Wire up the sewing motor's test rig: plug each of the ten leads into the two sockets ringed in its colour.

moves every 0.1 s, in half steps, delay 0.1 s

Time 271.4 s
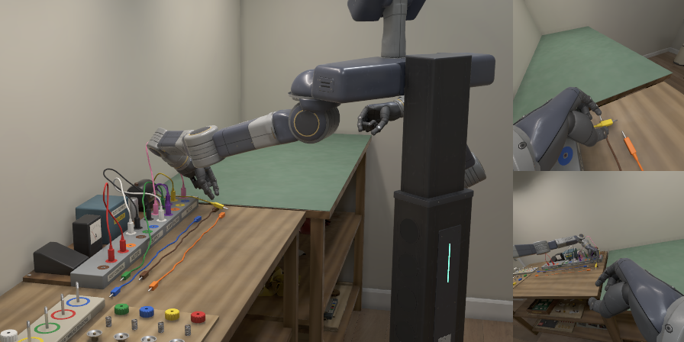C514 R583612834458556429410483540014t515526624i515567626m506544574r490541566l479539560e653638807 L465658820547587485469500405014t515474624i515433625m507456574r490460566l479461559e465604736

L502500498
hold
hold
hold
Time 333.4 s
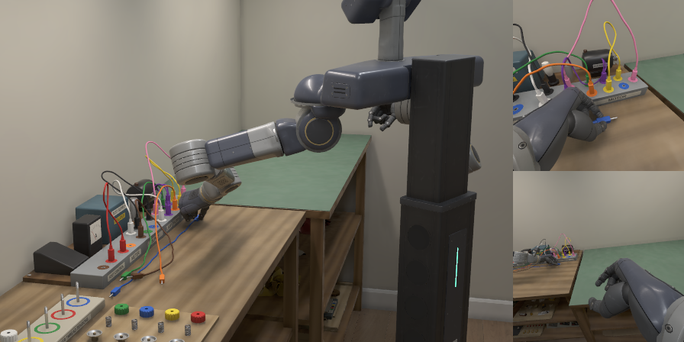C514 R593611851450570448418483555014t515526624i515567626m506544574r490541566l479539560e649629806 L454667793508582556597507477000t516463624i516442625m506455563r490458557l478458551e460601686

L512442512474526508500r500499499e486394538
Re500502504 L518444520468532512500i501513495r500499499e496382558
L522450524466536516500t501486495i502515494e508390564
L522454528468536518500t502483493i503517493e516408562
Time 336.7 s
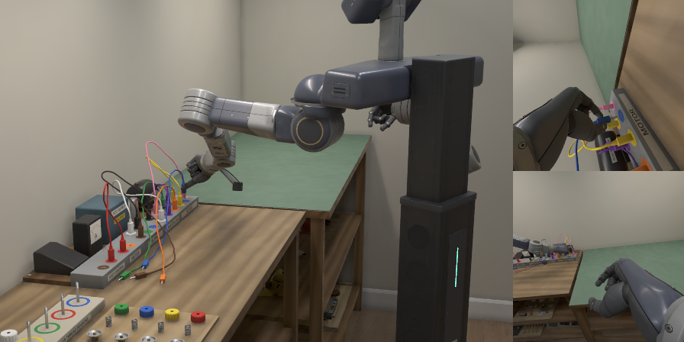C514 R593611851450570448418482555014t515526624i515567626m506544574r490541566l479539560e649629806 L444651818423560522475504403000t517464624i516442625m507455563r490457556l478458551e463578717

L500506498e504500510
L500508496
L502510496
hold
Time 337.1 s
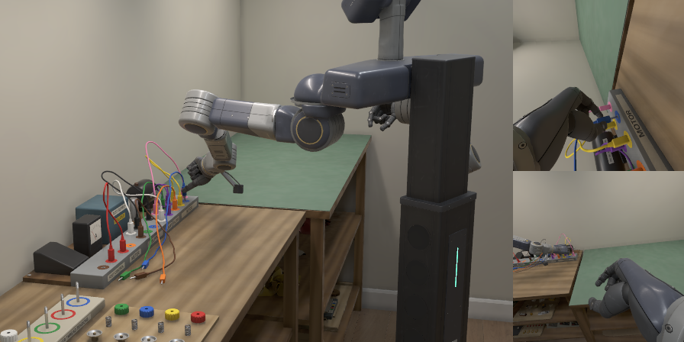C514 R593611851450570448418482555014t515526624i515567626m506544574r490541566l479539560e649629805 L445653818423560521476503403000t517464624i516442625m507455563r490457556l478458551e464579718

hold
hold
hold
hold
L498504496494502494500t503481493i503518493
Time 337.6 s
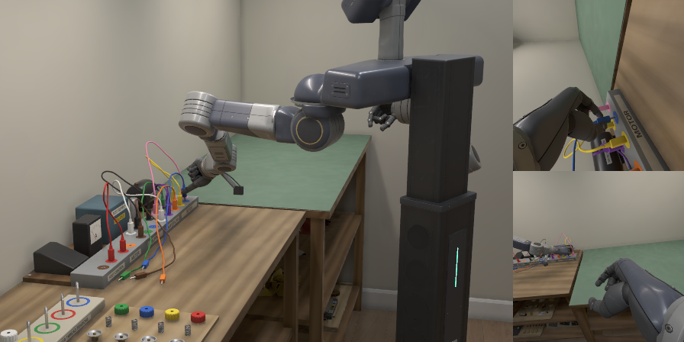C514 R593611851450570448418482555014t515526624i515567626m506544574r490541566l479539560e649629805 L445654818423560521476503403000t517464624i516442625m507455563r490457556l478458551e464580718

L496508496490502488500t503478491i504521491
L496510494490500484500t503477491i504522491e506480510
L498512494490498484500t503473488i505526488e504490506
L498514492494500490500t504469485i507530484
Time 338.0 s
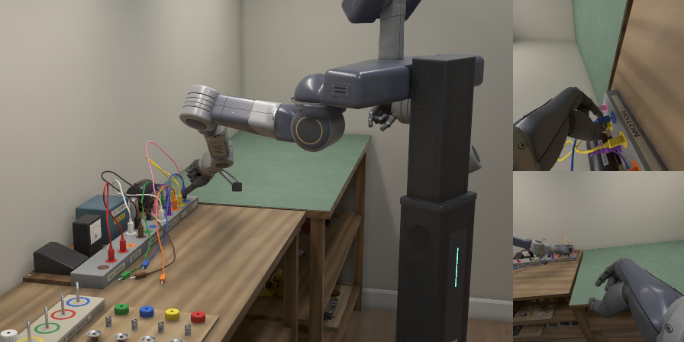C514 R593611851450570448418482555014t515526624i515567626m506544574r490541566l479539560e649629805 L444655818428567518476500403000t517463624i516442625m507455563r490457556l478458551e464576719

L496518488t505466481i508535480
L496522486t505462478i509539476
L496524484t506459475i510542472
L494526484t506459474i511545469
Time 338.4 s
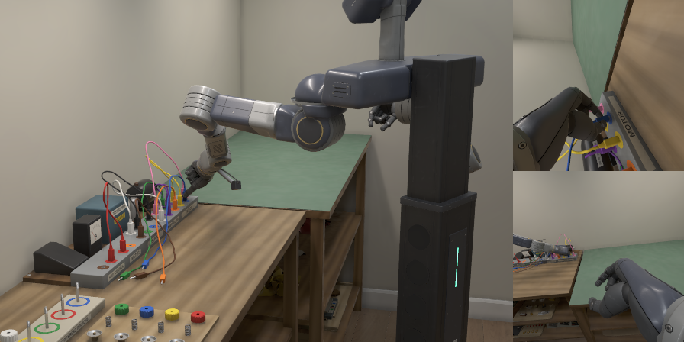C514 R593611851450569448418482555014t515526624i515567626m506544574r490541566l479539560e649629805 L445657818431570517475499403000t517460623i516441626m507455563r490457556l478458551e464577719

L494528484t507461475
L496526486496498498500t508465478i512550467
Lt507465477i511550469
hold
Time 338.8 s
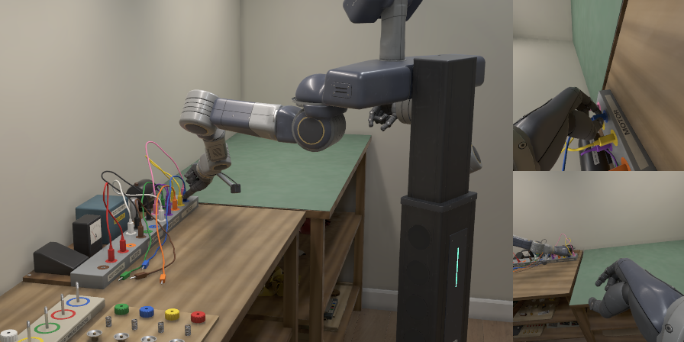C514 R593611851450570448418482555014t515526624i515567626m506544574r490541566l479539560e649629806 L444659816431570517475499403000t514454621i515434626m507455563r490457556l478458551e463579717

hold
hold
Lt507474485i509542480
L498516494t502491496i502516496
L500512500498500500500t500501500i500499500
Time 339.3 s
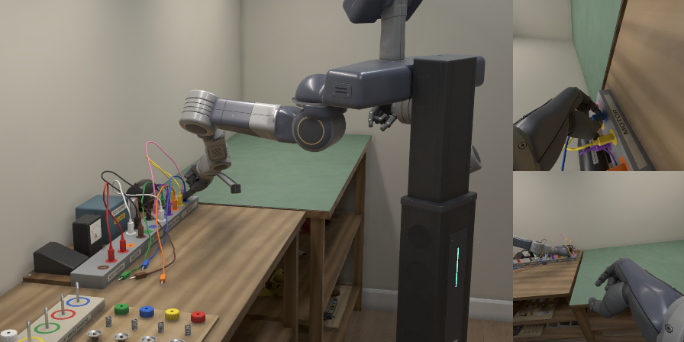C514 R593611851450570448418482555014t515526624i515567626m506544574r490541566l479539560e648629806 L444659816431570517476499403000t512453620i515433626m507455563r490457556l478458551e463579717

L502506504t500502500i500498500
L504496508t501502500i500496500
L510484510t501498499i500499500
L516474504502500502500t501504500i500496500m500500501r500500501l500500501
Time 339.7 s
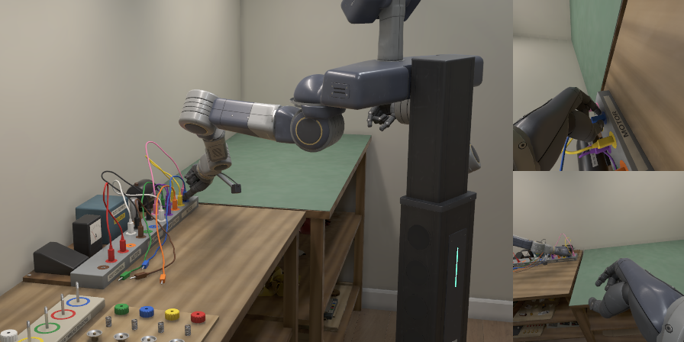C514 R592611851450570448418483555014t515526624i515567626m506544574r490541566l479539560e648629806 L445659817431571516476498403002t512459622i515430626m507455563r490457556l478458551e464579719

L524464498t501509501i500501500m500501505r500502504l500501504
L532450492500500498500t502512501i500503499m500502507r500501504l501503504e506452500
L532444486498498496500t502510502m500502508r500502506l500501504e506446496
L520462490t501505501i500503499m500500506e496488486
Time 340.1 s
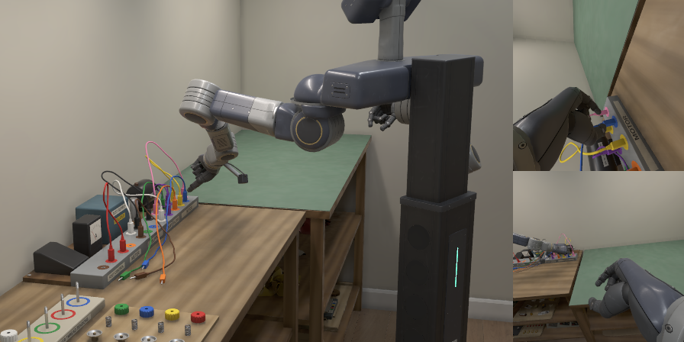C514 R593611851450570448418482555014t515526624i515567626m506544574r490541566l479539560e649629805 L450651817431571516476499403011t514470623i515431626m507457568r490459560l478460554e465572719

L506486494m500500504r500500504l500500502e484538474
Lr500500502l501500502e482570474
Lm500500502r500500502e484574472
Lr500500502l500500502e492576476
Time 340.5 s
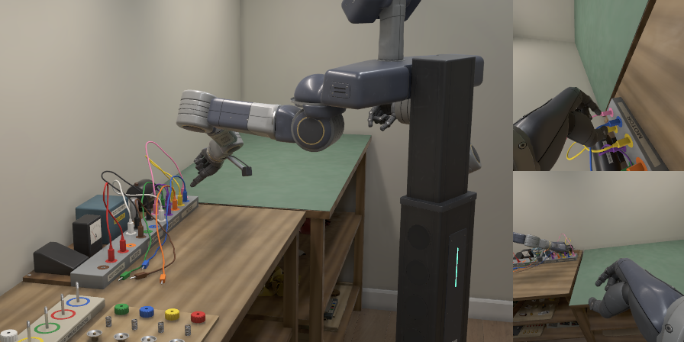C514 R593611851450570448418482555014t515526624i515567626m506544574r490541566l479539560e649629806 L452648816432572515477499403013t515473624i515433625m507457573r490460564l478460557e462577714

Ll500500502e498580480
Lr500500501e504582482
Le510582484
L498496496502498500500t500501500l501501501e516580488
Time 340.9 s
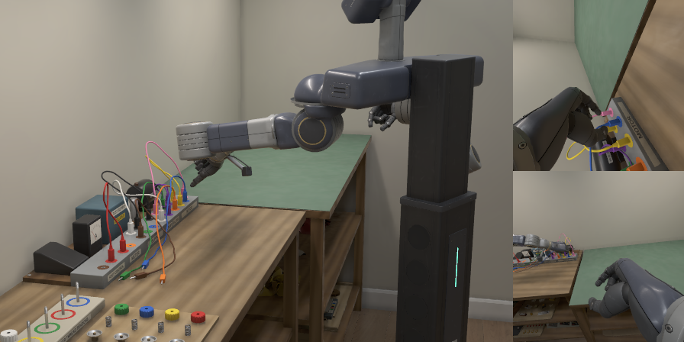C514 R593611851450570448418482555014t515526624i515567626m506544574r490541566l479539560e649629805 L452648816432571515477499403013t515473624i515433625m507457574r490460566l478460559e461594709

L498466482500492490500e506534488
L500426464496484478500
L492406440496478468500
L484408420496474460500
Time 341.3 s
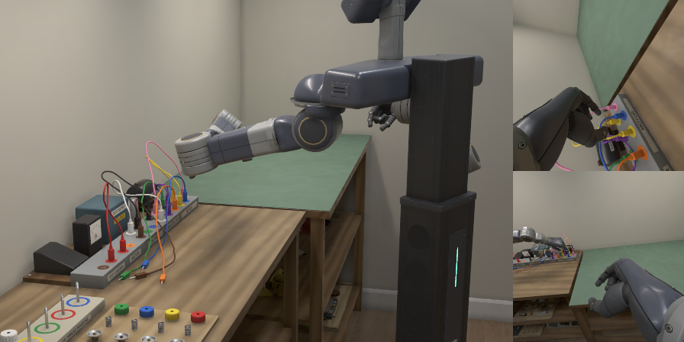C514 R593611852450570448418483555014t515526624i515567626m506544574r490541566l479539560e649629805 L452640812437577511483499401014t515473624i515433625m507457574r490460566l479461560e462601705

L474418404496474458500e484462440
L472430396498474460500e488470428
L470440388500474462500e496488420
L468448382502474462500e502494414
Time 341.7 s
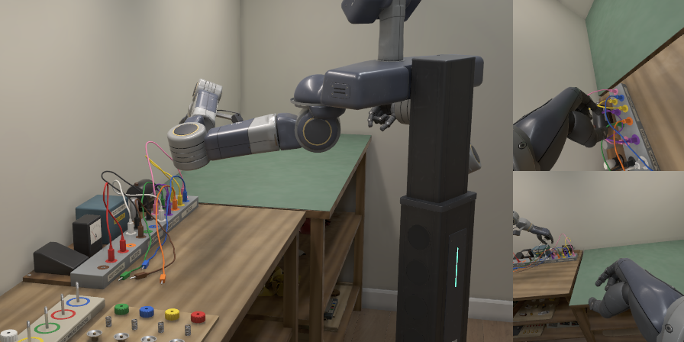C514 R593611851450569448418482555014t515526624i515567626m506544574r490541566l479539560e649629806 L447621789465594499504500400014t514474624i515433625m507457574r490460566l479461560e459594692

L468458378504474462500e510504408
L468464376506476464500e516508414
L468472374506476464500e524516414
L466480372508474462500e530522420
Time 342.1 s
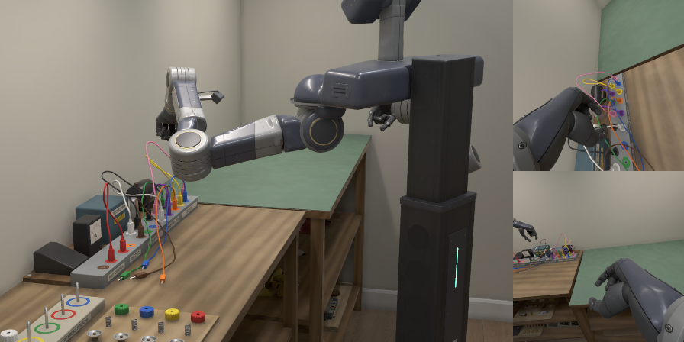C514 R593611851450570448418482555014t515526624i515567626m506544574r490541566l479539560e649629806 L442612763492600499522501403014t514474624i515433625m507457574r490460566l479461560e461595672

L466486372512472460500e536526424
R500500498 L468492374514472460500e540530430
L470502384516472460500e542534440
L474510398518472460500e542536452
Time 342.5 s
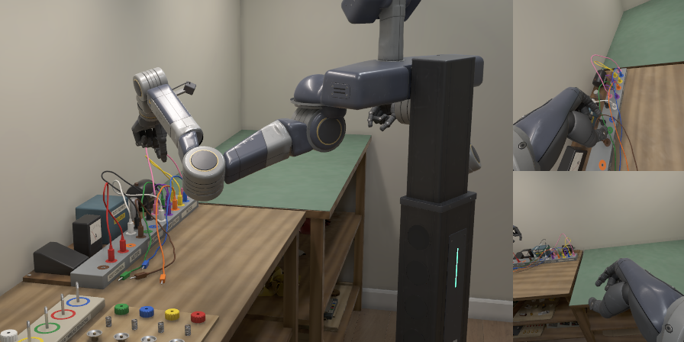C514 R593611851450570448418482555014t515526624i515567626m506544574r490541566l479539560e649629806 L436610739517598508540501408014t514474624i515433625m507457574r490460566l479461560e469601654

L480516422518474466500e536536468
L486520446516478474500e530532478
L492516470510486484500
L498508488504494492500
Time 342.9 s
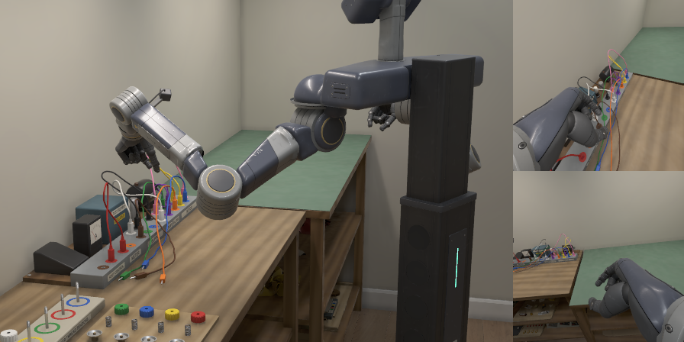C514 R593611851450570448418482555014t515526624i515567626m506544574r490541566l479539560e649629806 L432613721539588528558501418014t514474624i515433625m507457574r490460566l479461560e478609646

hold
hold
hold
hold
hold
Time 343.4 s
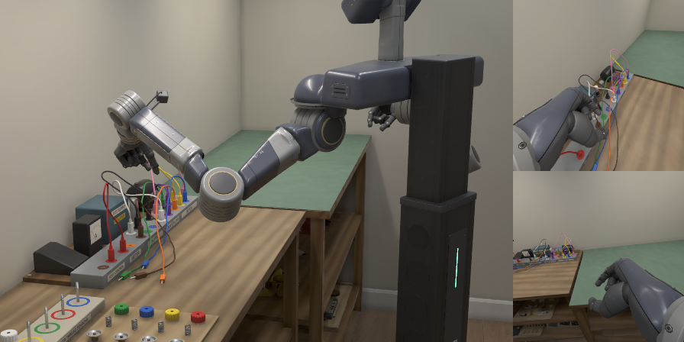C514 R593611851450570448418482555014t515526624i515567626m506544574r490541566l479539560e649629806 L432614721540587529559500419014t514474624i515433625m507457574r490460566l479461560e479610645

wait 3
L502500500
hold
hold
L502498498
B499503506
B495508518
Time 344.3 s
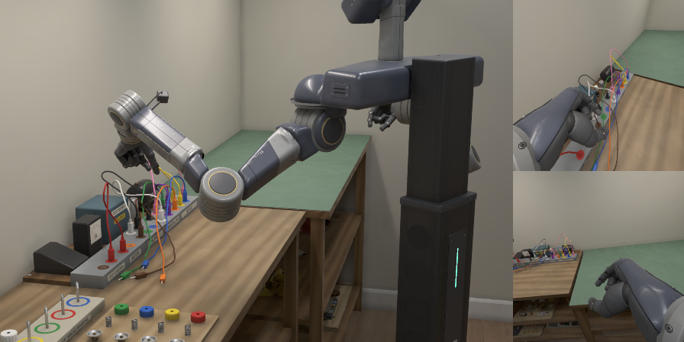C514 R592611851450570448418482555014t515526624i515567626m506544574r490541566l479539560e649629806 L432614721540587529559500419014t514474624i515433625m507457574r490460566l479461560e479611645

B491514532
B488520545
B485525556
B482528564
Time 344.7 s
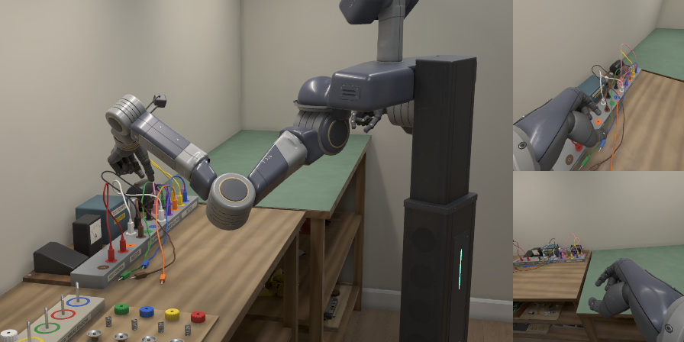C514 R576611844456569443413482546014t515526624i515567626m506544574r490541566l479539560e639629805 L431613696537587533568500426014t514474624i515433625m507457574r490460566l479461560e484610630

B480530569
L504498500 B480531571
B480530570
B481528566
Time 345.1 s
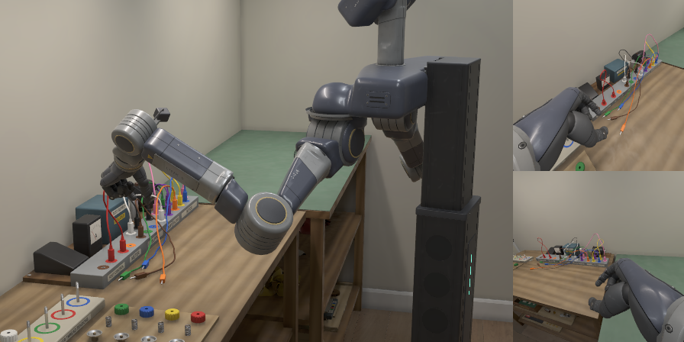C514 R545611822469570435405482526014t515526624i515567626m506544574r490541566l479539560e616629799 L435614647529587541582500442014t514474624i515433625m507457574r490460566l479461560e501611595

B483525559
B487521549
B490516537
B494510523
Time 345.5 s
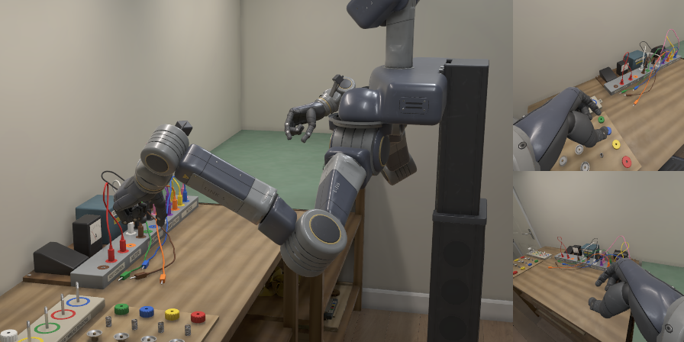C514 R525611801481570431402482509014t515526624i515567626m506544574r490541566l479539560e598629790 L447614610521587545590500457014t514474624i515433625m507457574r490460566l479461560e522611569

B498504509
hold
hold
hold
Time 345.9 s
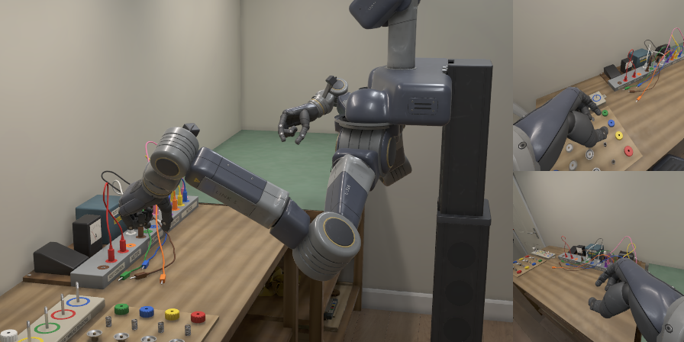C514 R522611798483570430402483507014t515526624i515567626m506544574r490541566l479539560e594629787 L449614605520587546592500460014t514474624i515433625m507457574r490460566l479461560e527611563

hold
hold
hold
hold
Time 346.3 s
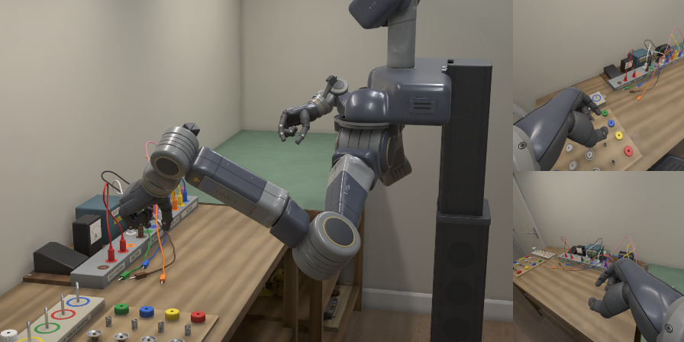C514 R523611798483570430402482507014t515526624i515567626m506544574r490541566l479539560e594629787 L449614605520587546591500460014t514474624i515433625m507457574r490460566l479461560e527610564

hold
R500502498
R496506490
R482518468502498498500
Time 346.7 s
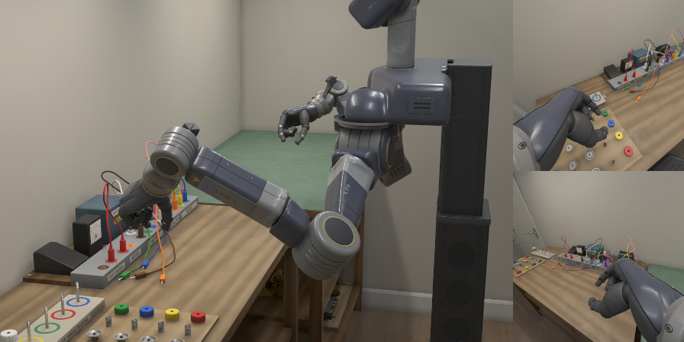C514 R522612798483570430402482507014t515526624i515567626m506544574r490541566l479539560e594629787 L449614606520587546591500460014t514474624i515433625m507457574r490460566l479461560e527610563

R466532446502496496500
R448540424502496494500
R436542408502496494500e478536468
R432540400504496496500e476534468
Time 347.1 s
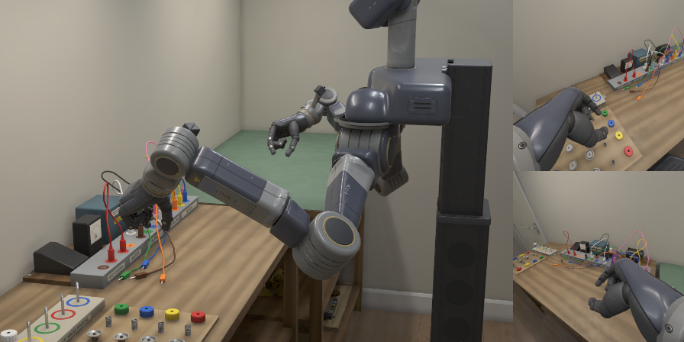C514 R513619785487571431401486504014t515526624i515567626m506544574r490541566l479539560e591635783 L449614605520587545591500460014t514474624i515433625m507457574r490460566l479461560e527610563

R432536396504496498500e472532470
R432532396502496498500e468526474
R430530396502498496500e464520480
R430530396502498496500e460516484
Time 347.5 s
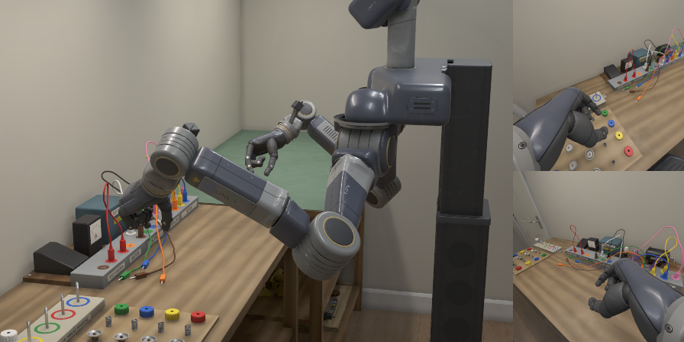C514 R497627762492573432401489500014t515526624i515567626m506544574r490541566l479539560e584642776 L449614605520587546591500460014t514474624i515433625m507457574r490460566l479461560e527610563

R430530398502498498500e458512486
R430528398502498498500e454506490
R430528396502498498500e446502494
R430530396502498498500e440496498
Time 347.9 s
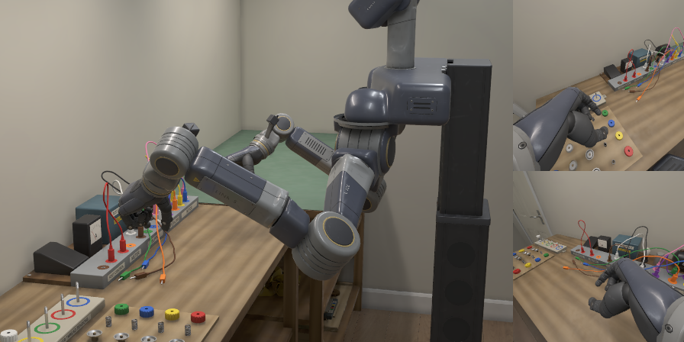C514 R482634739495574433400492498014t515526624i515567626m506544574r490541566l479539560e575644773 L449614605520587546591500460014t514474624i515433625m507457574r490460566l479461560e527610563

R430530398502498498500
R430530400502498498500
R430532398502498496500
R428532400502498496500
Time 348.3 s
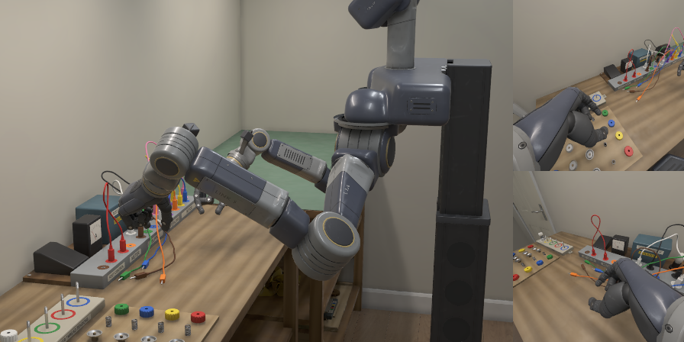C514 R466641715499575434400494495014t515526624i515567626m506544574r490541566l479539560e560643772 L449614605520587546591500460014t514474624i515433625m507457574r490460566l479461560e527611563

R428534400502498498500e414474478
R430538402504498498500e414470472
R432544408504498496500e418472460
R442552422504498496500e432478456
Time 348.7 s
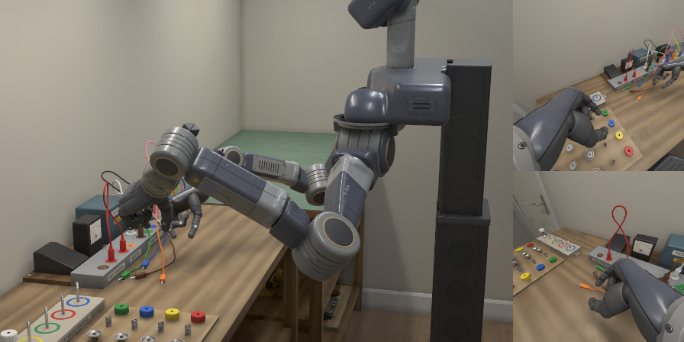C514 R451649693504577436400498491014t515526624i515567626m506544574r490541566l479539560e541637767 L449614605520587546591500460014t514474624i515433625m507457574r490460566l479461560e527610563

R456554442504498498500
R474548468
R488538490500500500500
R498522502
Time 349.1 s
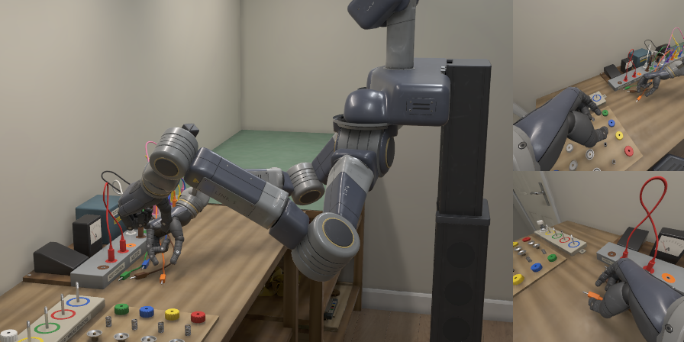C514 R443659681507578438401500489014t515526624i515567626m506544574r490541566l479539560e531634759 L449614605520587546591500460014t514474624i515433625m507457574r490460566l479461560e527611563

R500508504
hold
hold
hold
hold
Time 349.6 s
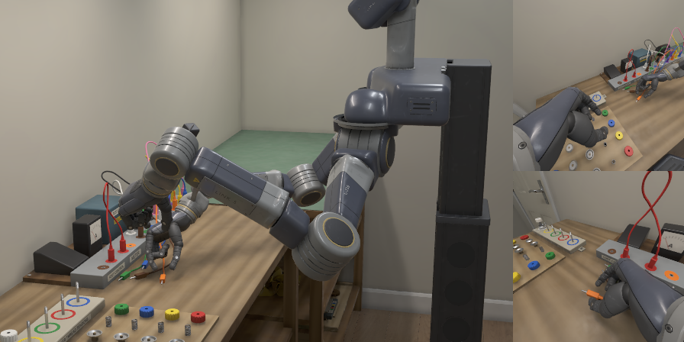C514 R442663681507578438401500489014t515526624i515567626m506544574r490541566l479539560e531635758 L449614605520587546591500460014t514474624i515433625m507457574r490460566l479461560e527611563

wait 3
R502498506
hold
R504498504
hold
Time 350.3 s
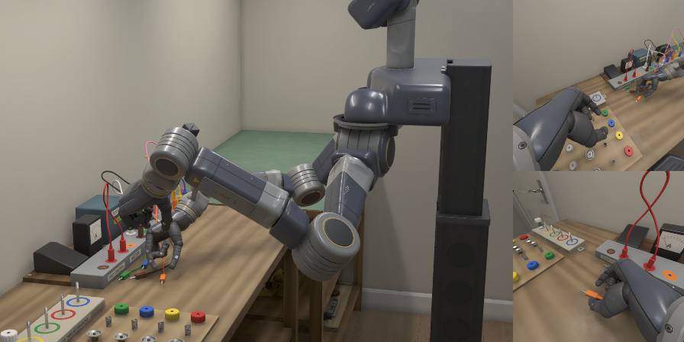C514 R442663682507578438401500489014t515526624i515567626m506544574r490541566l479539560e531635758 L449614605520587546591500460014t514474624i515433625m507457574r490460566l479461560e527611563

hold
R502500500500502500500
R502504498498506500500t500502500i500499500
R502512492496510500500t500505499i500494498m500500499l500500499
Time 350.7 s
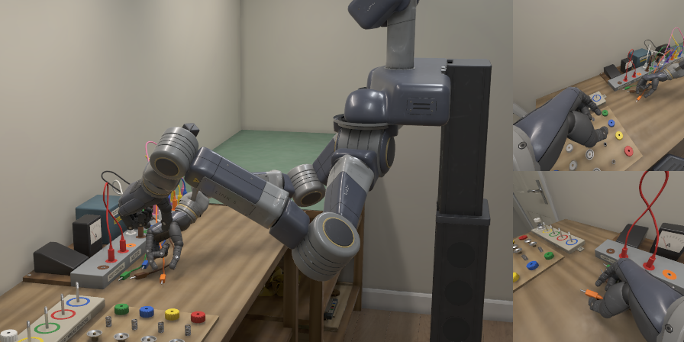C514 R442663682506578438400500490014t515526624i515567626m506544574r490541566l479539560e531635758 L449614605520587546591500460014t514474624i515433625m507457574r490460566l479461560e527611563

R502520490494512500500t500502500i500498500m500499500l500501500
R500522494496510500500t500504499i500495499m500500499
R500520498t501511497i502488497m500500498r500500497l500500498
R502514500t500502500i500497500m500501500r500499500l500499500
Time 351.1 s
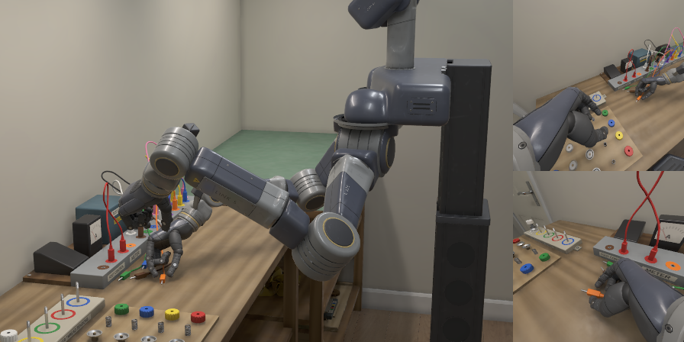C514 R442667680502576435400500498008t516530623i516562625m506543573r490541566l479540560e534638756 L449614605520587546591500460014t514474624i515433625m507457574r490460566l479461560e527611563

Rt499496501i499505501m500500501r500500501
Rt499494502i498508502m500500502l500500501
Rt499494502i499507501
Rt499502501i500498501
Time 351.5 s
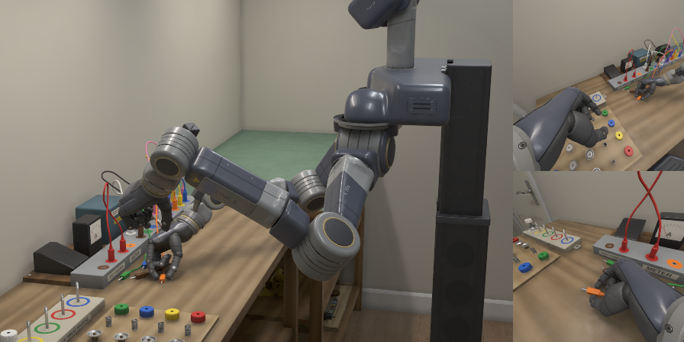C514 R442668680501576435400500498008t516530624i515563625m506544574r490540566l478539559e534639756 L449614605520587546591500460014t514474624i515433625m507457574r490460566l479461560e527611563

Rt499505500i500496500
Rt499506500i500495500
Rt499506500i501493500
Rt499505500
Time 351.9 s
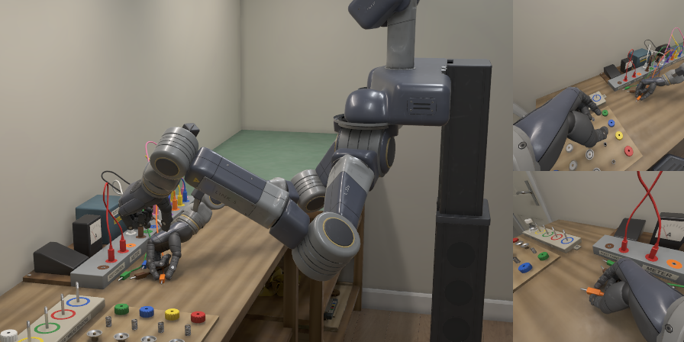C514 R442668680501576435400500498003t516533625i516560626m506544574r490540566l478539559e534639756 L449614605520587546591500460014t514474624i515433625m507457574r490460566l479461560e527611563

Rt499502499i501497499
R502504500t500512495i502488495m500500499r500500499l501500499
Rt501523491i504478490m500500497r500500497l501500497
Rt502531486i505472486
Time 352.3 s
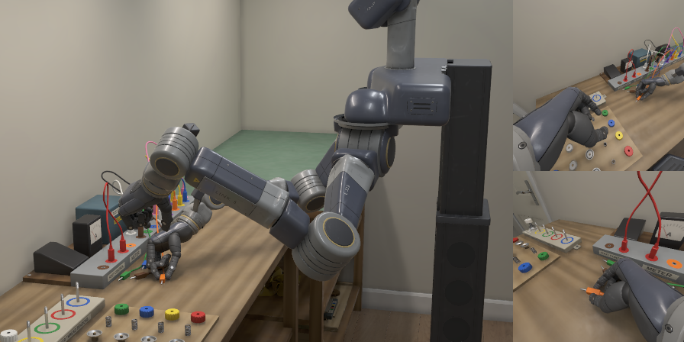C514 R442668680502576435400500498001t517535624i516557625m506544574r490541566l479539559e534639756 L449614605520587546591500460014t514474624i515433625m507457574r490460566l479461560e527611563

R502502502500500500500m500500497r500500497l501500497
Rm500500497r500500497l501500498
Rt502529487m500500497r500500497l500500498
Rm500500497r500500497l500500498
